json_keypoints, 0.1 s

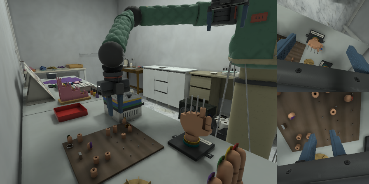R 836 -378 950, 0 1 -100, -98 19 1, 30. L 441 -134 1262, 0 0 -100, 0 100 0, 110. Base. Camera 1161 31 1167, -72 -64 -27, -66 75 -2
{"right": {"points": [836.7, -378.4, 1070.2, 860.5, -382.3, 950.1, 811.8, -372.9, 950.4]}, "left": {"points": [441.1, -134.3, 1381.8, 440.9, -69.1, 1262.0, 441.0, -199.1, 1261.7]}, "base": [0.0, 0.0, 0.000]}

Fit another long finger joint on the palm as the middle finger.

{"right": {"points": [866.3, -420.9, 1049.1, 890.7, -425.3, 929.1, 841.9, -415.8, 929.1]}, "left": {"points": [441.1, -134.4, 1381.9, 440.8, -69.0, 1262.1, 440.8, -199.0, 1261.7]}}
